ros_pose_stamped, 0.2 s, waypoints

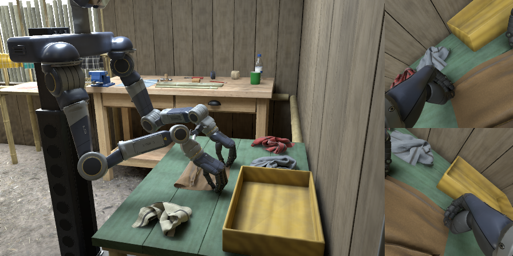R 563 -95 14, 3 7 -100, 100 0 3, 1, tips 16 41 122, 21 56 124, 4 58 124, -13 56 122, -28 58 110. L 567 108 15, 4 -7 -100, -100 0 -4, 1, tips 15 -38 125, 21 -53 126, 4 -54 125, -12 -56 122, -28 -60 109. Base. Camera 776 -1149 580, -26 92 -30, 97 26 -2
right_pose: {position: {x: 0.5625, y: -0.0952, z: 0.0137}, orientation: {x: -0.705, y: -0.708, z: -0.036, w: 0.013}}
right_gripper: {position: 0.0013}
right_thumb: {thumb_x: 0.0164, thumb_y: 0.0411, thumb_z: 0.1219}
right_index: {index_x: 0.0208, index_y: 0.0565, index_z: 0.1237}
right_middle: {middle_x: 0.0041, middle_y: 0.0584, middle_z: 0.1237}
right_ring: {ring_x: -0.0127, ring_y: 0.0564, ring_z: 0.1218}
right_little: {little_x: -0.0281, little_y: 0.0581, little_z: 0.1096}
left_pose: {position: {x: 0.5667, y: 0.1082, z: 0.0155}, orientation: {x: 0.705, y: -0.708, z: 0.038, w: 0.010}}
left_gripper: {position: 0.0010}
left_thumb: {thumb_x: 0.0154, thumb_y: -0.0380, thumb_z: 0.1246}
left_index: {index_x: 0.0210, index_y: -0.0534, index_z: 0.1261}
left_middle: {middle_x: 0.0039, middle_y: -0.0545, middle_z: 0.1254}
left_ring: {ring_x: -0.0124, ring_y: -0.0555, ring_z: 0.1218}
left_little: {little_x: -0.0275, little_y: -0.0599, little_z: 0.1089}
base: {forward: 0.0000, left: 0.0000, turn_left: 0.000}

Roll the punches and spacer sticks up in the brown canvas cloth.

right_pose: {position: {x: 0.5567, y: -0.0952, z: 0.0127}, orientation: {x: -0.706, y: -0.708, z: -0.035, w: 0.014}}
right_gripper: {position: 0.0005}
right_thumb: {thumb_x: 0.0164, thumb_y: 0.0427, thumb_z: 0.1213}
right_index: {index_x: 0.0208, index_y: 0.0542, index_z: 0.1234}
right_middle: {middle_x: 0.0040, middle_y: 0.0587, middle_z: 0.1242}
right_ring: {ring_x: -0.0127, ring_y: 0.0551, ring_z: 0.1218}
right_little: {little_x: -0.0275, little_y: 0.0571, little_z: 0.1096}
left_pose: {position: {x: 0.5606, y: 0.1085, z: 0.0129}, orientation: {x: 0.706, y: -0.707, z: 0.033, w: 0.015}}
left_gripper: {position: 0.0000}
left_thumb: {thumb_x: 0.0154, thumb_y: -0.0444, thumb_z: 0.1248}
left_index: {index_x: 0.0210, index_y: -0.0470, index_z: 0.1245}
left_middle: {middle_x: 0.0039, middle_y: -0.0496, middle_z: 0.1253}
left_ring: {ring_x: -0.0124, ring_y: -0.0474, ring_z: 0.1219}
left_little: {little_x: -0.0276, little_y: -0.0518, little_z: 0.1089}
base: {forward: 0.0004, left: 0.0004, turn_left: 0.000}
